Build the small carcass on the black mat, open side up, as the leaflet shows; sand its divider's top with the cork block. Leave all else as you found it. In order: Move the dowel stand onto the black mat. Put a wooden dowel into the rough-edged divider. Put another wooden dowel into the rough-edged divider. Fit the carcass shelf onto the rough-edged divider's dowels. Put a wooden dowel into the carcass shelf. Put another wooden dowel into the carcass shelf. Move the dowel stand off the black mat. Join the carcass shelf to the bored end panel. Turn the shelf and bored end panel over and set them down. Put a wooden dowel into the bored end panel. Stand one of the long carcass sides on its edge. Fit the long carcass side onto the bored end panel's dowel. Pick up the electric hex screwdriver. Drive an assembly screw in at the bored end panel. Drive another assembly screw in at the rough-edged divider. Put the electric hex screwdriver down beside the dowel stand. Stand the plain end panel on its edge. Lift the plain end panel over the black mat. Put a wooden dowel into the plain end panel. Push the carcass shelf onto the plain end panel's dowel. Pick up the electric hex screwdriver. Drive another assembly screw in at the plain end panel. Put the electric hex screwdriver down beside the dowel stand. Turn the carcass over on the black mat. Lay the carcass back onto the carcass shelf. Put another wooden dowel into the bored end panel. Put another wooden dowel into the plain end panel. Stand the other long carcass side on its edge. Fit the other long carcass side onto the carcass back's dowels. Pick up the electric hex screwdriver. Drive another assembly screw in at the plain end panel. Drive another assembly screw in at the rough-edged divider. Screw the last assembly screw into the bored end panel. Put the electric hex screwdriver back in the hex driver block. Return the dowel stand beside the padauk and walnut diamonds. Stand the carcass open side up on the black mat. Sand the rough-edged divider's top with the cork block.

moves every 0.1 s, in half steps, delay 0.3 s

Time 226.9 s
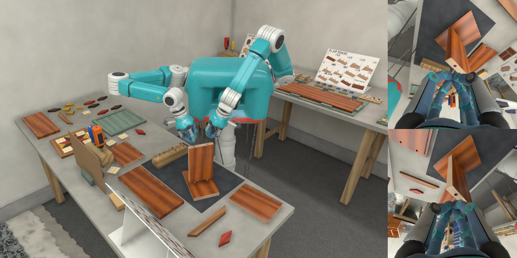C531 R494668509535593489584474548000t500493624i508500624m500506625r493500625e411617549 L515669517465593511541526413001t500507622i509500622m500492621r492500622e575567543

hold
Rr509500495
hold
Rr508500495
Rm500493496
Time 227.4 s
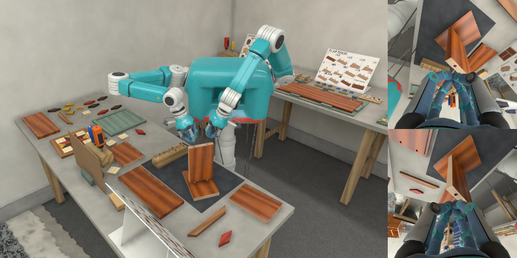C531 R494668509535593489584474548000t500493624i508500624m500506624r493500625e411617549 L515669517465593511541526413001t500507622i509500622m500492621r492500622e575567543

hold
Rt500504498r508500496
Le509502490
Rt500504497 L501498502e520504478
Le528508472
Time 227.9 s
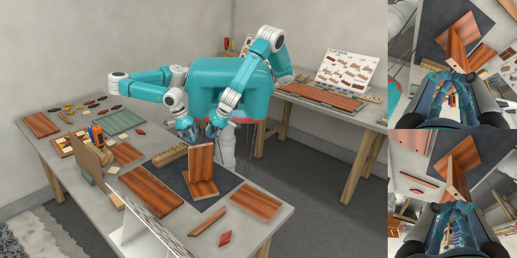C531 R494668509535593489584474548000t500493624i508500624m500506624r493500624e411617549 L515669517465593511541526413001t500507622i509500622m500492621r492500622e575567543

Le528510470
Rt500504498 Le528512470
Ri494500497m500494496r507500496 Le528514470
Le528516472
Le528518472
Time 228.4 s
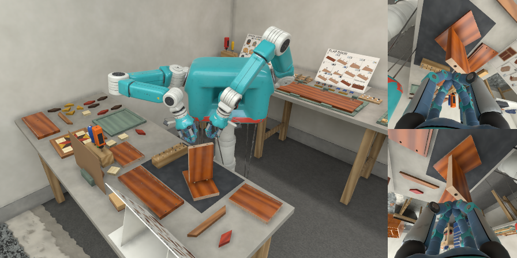C531 R494668509535593489584474548000t500493623i508500624m500506624r493500624e411616549 L515669517464593511541526413001t500507622i509500622m500492621r492500622e582569536

Le528520472
R499500502 L499502502e522520473
R498512501 L497518503e508524475
R497524503499500498500 L494532507
R497526503 L497530505
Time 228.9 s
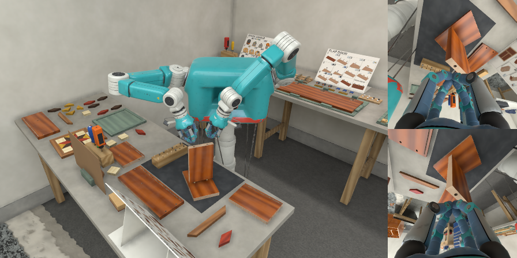C531 R494668509535593489584474548000t500493623i508500624m500506624r493500624e411617549 L515669517464593511541526413001t500507622i509500622m500492621r492500622e589574528

R499520504 L499522502499500502500
R501514502 L501516502
R502512501r506500496 L499512502
R502510501 L498510501
R501514502t500511493i484500490m500483489r518500489 L498510501
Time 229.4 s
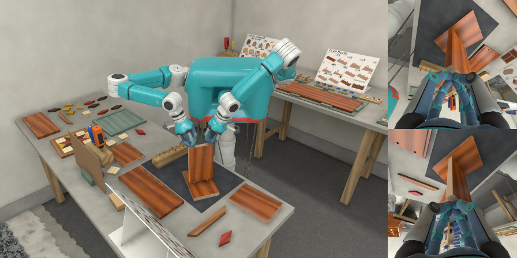C531 R493674509536592488584473548000t500493623i508500624m500507624r493500624e410620549 L514676518464592511541527413001t500507622i509500622m500492621r492500622e587579525

R501520502t500523482i468500472m500466470r534500470 L499516502t500489493i483500489m500516489r519500488
R502524501t500532469i459500451m500458448r543500448 L499520502t500480486i472500477m500527478r530500476
R502526501i459500451m500458448r543500448 L499524502t500477483i468500472m500531473r533500471
R502528501i460500452 L499526502t500478484i469500473
R504530501t500530472i460500453m500458449 L499528502i469500474m500530475
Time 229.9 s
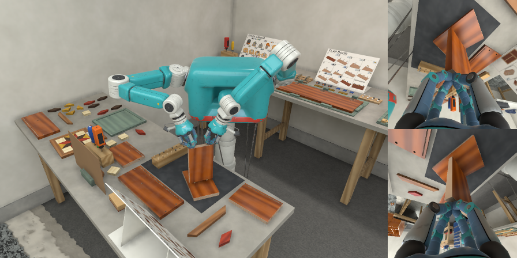C531 R493676509536592487584474548000t500496621i506500622m500505623r494500623e410621549 L514678518463592511541527413000t500505620i507500621m500494620r493500621e586580525

R504532501r543500448 L498530501i468500474
R502530501504500501500t500498503i499500502m500499501r502500501
Rt500499503 Lm500530474r533500472
Rt500500502i498500502m500498500
Rt500502499i495500498m500489494r511500494 Lr533500471
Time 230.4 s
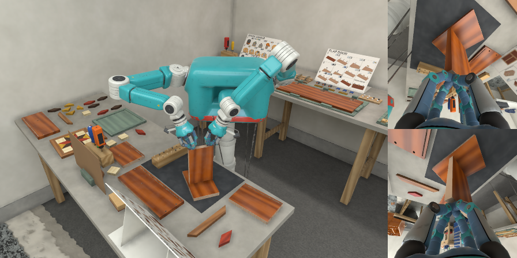C531 R494678509536592487584474548000t500496620i505500621m500505623r494500623e410622549 L514680518463592510541526412000t500503620i506500620m500495620r494500621e585581524

Rt500515489i476500482m500469477r532500476 Li467500474m500531474
Rt500526477i463500462m500457455r544500454
Rt500530471i460500452m500456444r545500443 L498526501t500478484
R502532501i460500453m500457445r544500444 L497530503i467500473m500531473
R502536499t500529472i460500454r544500445 L497536503
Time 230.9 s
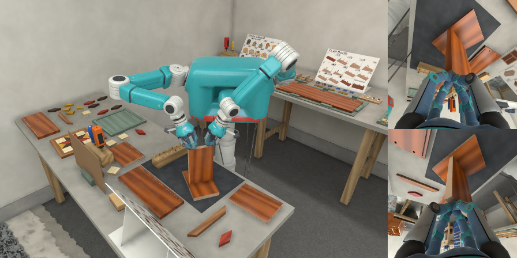C531 R494678509536592487584474548000t500496621i506500621m500506624r494500624e410622548 L514680518463592510541526412000t500503620i506500620m500495621r494500622e585581524

Rm500457446
hold
hold
R502534499 L495534503
R502538499 L495536503
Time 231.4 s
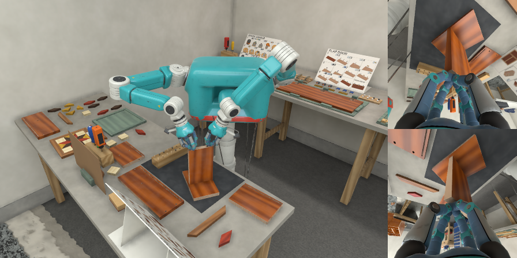C531 R494679509536592487584474548000t500497620i505500621m500505623r495500624e410623548 L514681518463592510541526412000t500503620i506500621m500495621r494500622e585581524

hold
L495536503
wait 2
R502492501502500501500t500526476i463500460m500460453r541500452 L501488502502502499500t500481486i470500476m500528476r530500474
R496450501501500502500t500515489i475500481m500473476r528500475 L512446501500504500500t500491494i483500489m500516489r518500487
R477416500503498513500t500492500i503500498m500501495r500500494 L546428489492518498500t500511500i507500499m500492500r493500498
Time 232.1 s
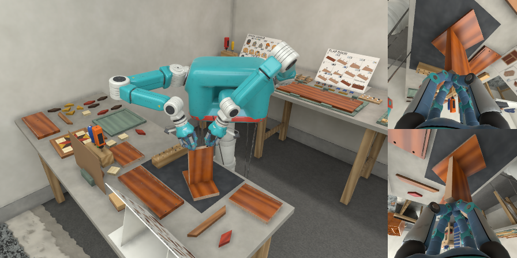C531 R494679509536592486584475548000t500497620i505500621m500505623r495500624e410623548 L514681518463592510541526412000t500503620i506500621m500495621r494500622e585582524

R456412509508496527500t500482503i516500502m500517500r484500499e504434507 L589442490487534493500t500517502i515500501m500483502r485500501
R440420507512496534500m500516500 L605460484488540491500
R433430503513496537500 L607470476488542489500i511500502
R442444501512496532500 L607474476489542487500m500495501
R456456503509498527500 L608472481489542487500
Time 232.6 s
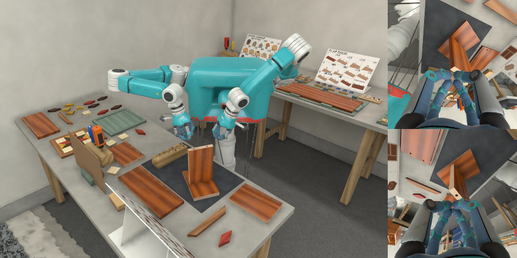C531 R485661510520598492586487549019t500483623i516500622m500515622r485500622e411610550 L530668515469595511522518404021t500518623i517500622m500483622r483500622e602573527

R476474504506500516500 L610470481487542486500r499500500
R493490504 L610470481487542486500
L606472480489542487500
L606472480488542489500
L609472479487542488500
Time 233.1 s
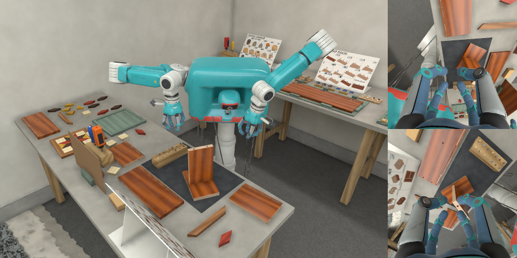C531 R474652511501600500587499549030t500478624i521500623m500522623r479500623e413604550 L561660508485598509483506402029t500521623i522500623m500479623r479500623e626570531

L606474482487542486500e569502538
L588476486490536489500e555502535
L567482489494526492500
L539490494495514495500
hold
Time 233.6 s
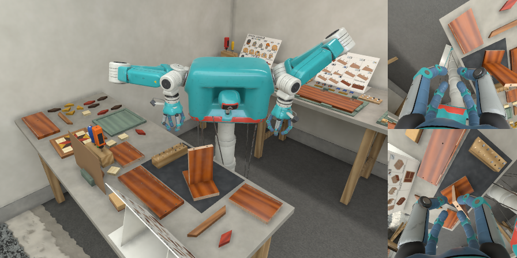C531 R474652511501600500587500549030t500478624i521500623m500522623r479500623e413604550 L589653502497600502448500415029t500521623i522500623m500479623r479500623e646572540

hold
hold
L499498502500500500500
B499500499
B491500490
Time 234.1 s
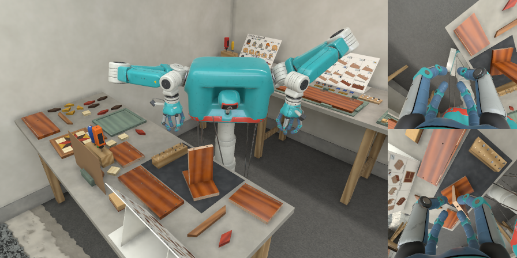C531 R474652511501600500587499549030t500478624i521500623m500522623r479500623e413604550 L594652501500600500442500418029t500521623i522500623m500479623r479500623e649572542

B476501475
L497494510 B463501460
R500492516 B455500453
B453499447
B459498447
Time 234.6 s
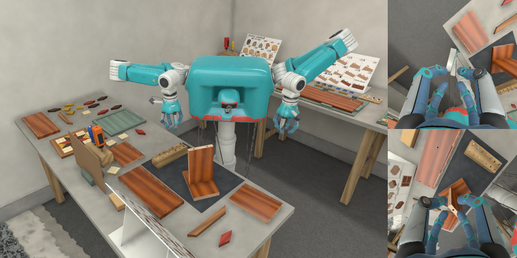C531 R471652524501600500590499544030t500478624i521500623m500522623r479500623e412604567 L590653507500600500437500422029t500521623i522500623m500479623r479500623e647572545

R497502495 B471498455
B486497469
hold
R500500492
L502498499
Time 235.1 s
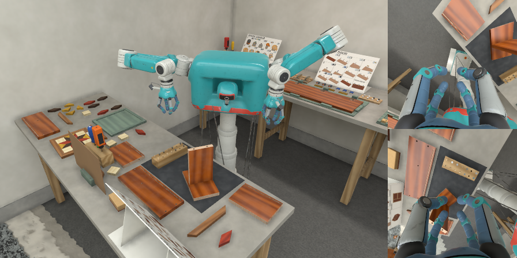C531 R464652553500600500595500532030t500478624i522500623m500522623r479500623e411604601 L580652521499600500428499430029t500521623i522500623m500479623r479500623e641572550

hold
R502496507
hold
hold
hold
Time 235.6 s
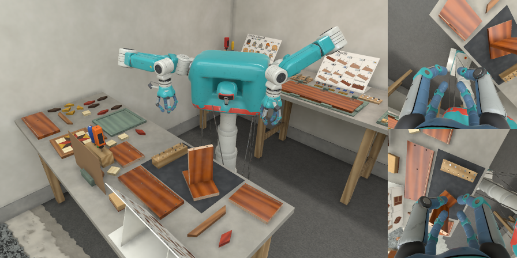C531 R463652553500600500595500531030t500478624i522500623m500522623r479500623e411604603 L579652520499600500427499431029t500521623i522500623m500479623r479500623e641572549

hold
R500524508500484500500t500503500i497500500m500496500r503500500 B500500500
R499556512500466500500t500507497i491500496m500492497r508500497
R498582516500454500500t500503500i497500500m500497500r503500500
R498596522498444499500t500507497i490500496m500491496r509500496
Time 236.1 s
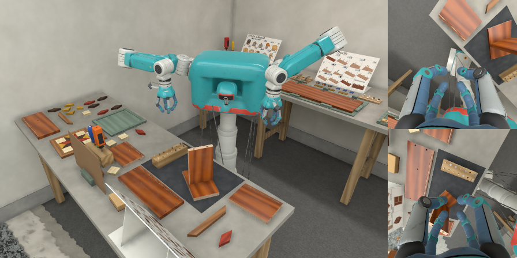C531 R463654553500600500593500536029t500479624i521500623m500521623r479500623e410605602 L579652520499600500427499431029t500521623i522500623m500479623r479500623e641572548

R500604525498440499500t500498501i502500501m500502501r498500501
R500604525500438500500t500498501m500502501e494548500
R500604523500438500500i505500502e493548502
R501604521498440499500e496554501
R500606523498438499500e498554501
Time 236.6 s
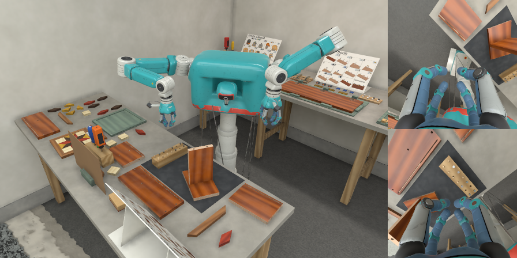C531 R463681558500600500563500578020t500483623i516500622m500516622r484500622e407618604 L579652520499600500427500431029t500521623i522500623m500479623r479500623e641572549

R498602522500440500500
R499584520500450500500
R498564514500462500500
R500534508500478500500
hold
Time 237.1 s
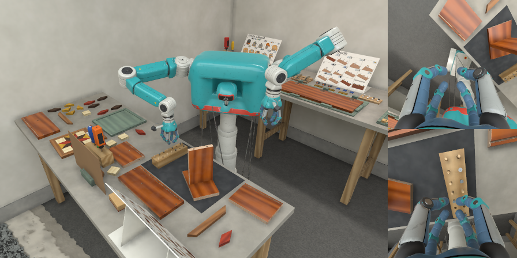C531 R462709563500600500513500599022t500482623i518500623m500518623r482500623e407632604 L579652519499600500427500431029t500521623i522500623m500479623r479500623e641573549

R499498502
hold
hold
hold
R503518497
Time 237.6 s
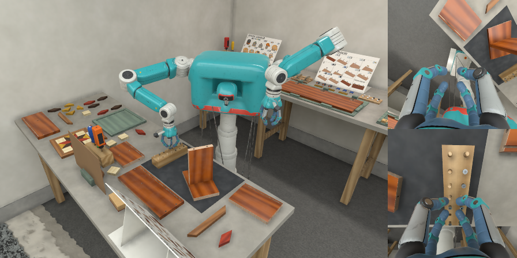C531 R462714564500600500503500600022t500482623i518500623m500518623r482500623e407635604 L579652519499600500427500431029t500521623i522500623m500479623r479500623e641573549

R506538493
R505540495
R502530499
R502516501498500499500
hold
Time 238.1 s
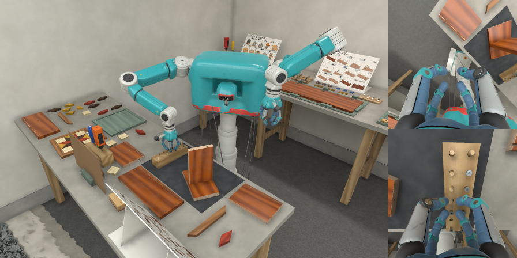C531 R463721563500600500503500600022t500482623i518500623m500518623r482500623e409639602 L579652519499600500427500431029t500521623i522500623m500479623r479500623e641573549

hold
Rt500505500i496500500m500497500r503500500
Rm500496500r504500500
Rt500505500i495500500m500496500
Rt500505500i495500500m500496500r504500500
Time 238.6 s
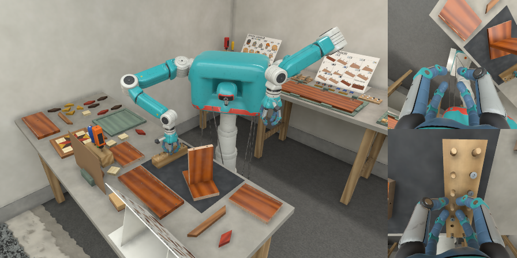C531 R463723563500600500503500600021t500483623i518500623m500518623r482500623e409641602 L579652519499600500427500431029t500521623i522500623m500479623r479500623e641573549

Rt500505500i495500500m500496500r504500500
Rt500505500i495500500m500495500r504500500
Rt500505500i495500500m500495500r505500500
Rt500505500i495500500m500495500r505500500
Rt500500499m500500499r505500500
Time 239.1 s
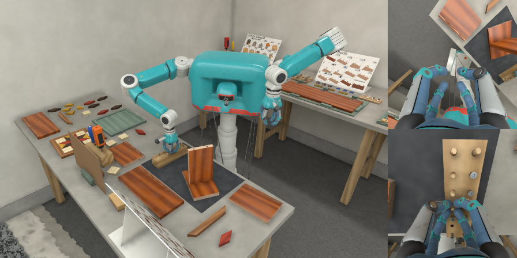C531 R463723563500600500503500600007t500491623i511500623m500512623r488500623e409641602 L579652519499600500427500431029t500521623i522500623m500479623r479500623e641573549

Rt500500499i499500499m500500499r503500500
Rt500512493i484500491m500484491r514500492
Rt500522486i472500479m500471480r526500480
Rt500527480i465500468m500464470r534500469
Rt500525481m500464469
